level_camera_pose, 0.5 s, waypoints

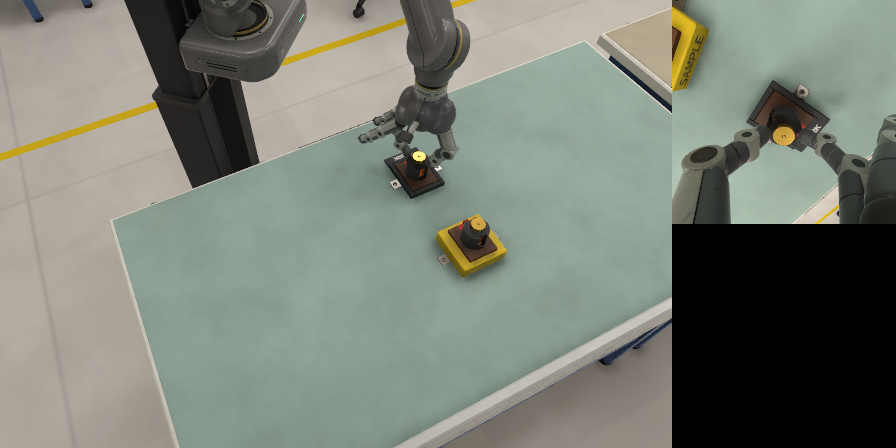R 156 836 718, 0 100 0, -84 0 54, 35, tips 0 -30 175, 30 120 161, 0 29 178, -30 120 161. Base. Camera 912, -2 84 55, 100 3 0
R539709430500600500416500554035t500500500i500500500m500500500r500500500 B500500500

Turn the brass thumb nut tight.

R539707430500600500416500554053t500487500i500504496m500511500r500506495
